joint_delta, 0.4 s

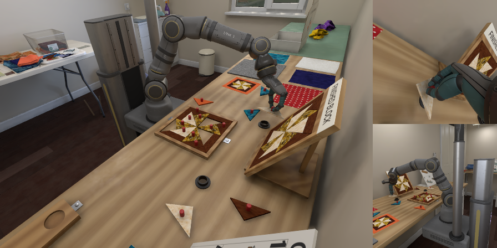R joints -39 18 -23 90 -26 49 61, 551 103 72, 1 0 -100, 88 -48 1, 5, tips 13 29 104, 18 45 105, 4 48 105. Torso joints 357. Base. Camera 643 -561 462, -48 64 -60, 82 57 -5

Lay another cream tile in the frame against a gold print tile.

R459293466733356552667495t500504499i499498499m500498499 B500500500
